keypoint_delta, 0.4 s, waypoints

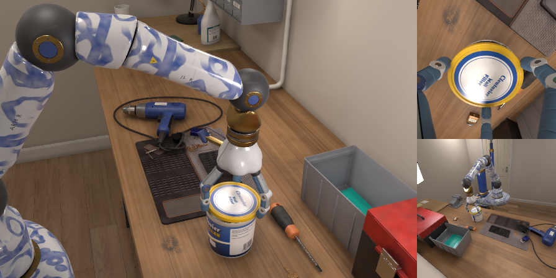R 53 569 680, -6 100 4, 93 4 37, 111, tips 0 -66 147, 56 31 146, -53 30 146. Camera 700, 0 53 85, 100 0 0

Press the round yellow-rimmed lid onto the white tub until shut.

R496509501515502508488499497t500515501i480488500m517489500
